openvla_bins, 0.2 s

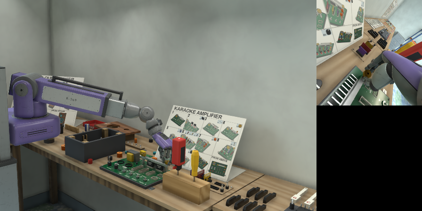R 41 250 1591, -3 97 22, 83 15 -54, 17, tips 14 30 122, 24 63 123, 7 63 123, -8 28 66, -16 30 58. Base. Camera 646, 3 -98 -21

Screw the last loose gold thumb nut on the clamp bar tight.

128 128 128 125 204 143 8 128 128 128 128 128 128 128 128 128 128 128 127 128 128 128 128 128 128
